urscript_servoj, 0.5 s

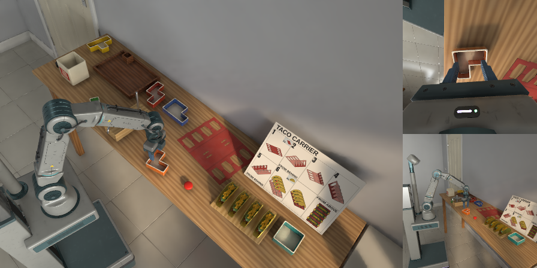R joints 9 15 -3 108 2 57 49, 500 -89 78, 0 1 -100, 89 46 0, 52. Torso joints 405. Base. Camera 125 -807 1300, 40 45 -80, 81 -59 7
servoj([0.1541, 0.2671, -0.0590, 1.8859, 0.0277, 0.9921, 0.8614])
rq_move(134)
set_torso([0.405])
set_base([0.000, 0.000, 0.0000])

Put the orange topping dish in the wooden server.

servoj([0.1478, 0.2729, -0.0628, 1.8918, 0.0236, 0.9806, 0.8859])
